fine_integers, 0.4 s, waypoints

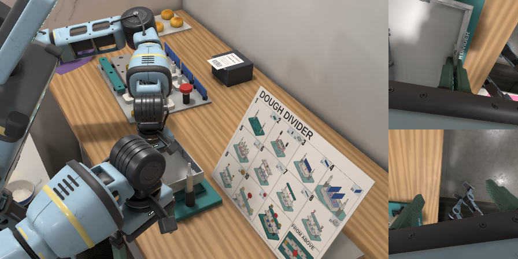R 469 -363 1058, 0 0 -100, -64 -77 0, 110. L 440 20 894, 0 0 -100, -86 -50 0, 4. Base. Camera 577 -953 1789, -2 79 -61, 100 2 -1
46874,-36269,105846,29528,-10671,-1,11000,43954,2041,89407,27193,-15640,-30,388,0,0,0

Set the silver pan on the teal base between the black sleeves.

46827,-36261,105832,29527,-10666,-4,11000,43894,2022,87835,27270,-15637,47,49,4,3,1
